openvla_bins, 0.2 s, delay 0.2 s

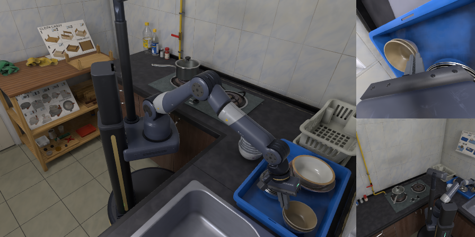R 388 313 844, 28 90 32, -67 -5 74, 3. Base. Camera 818, 2 -81 -59

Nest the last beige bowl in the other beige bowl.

128 128 128 128 128 128 0 128 128 128
